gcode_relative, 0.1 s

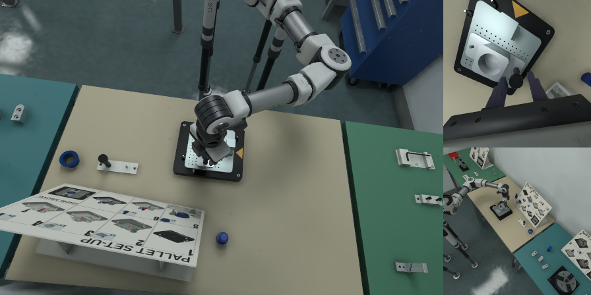R 763 -102 103, 0 0 -100, 74 67 0, 40. Base. Camera 1048 -115 777, -42 7 -90, -8 99 11

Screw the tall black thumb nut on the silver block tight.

G4 P0
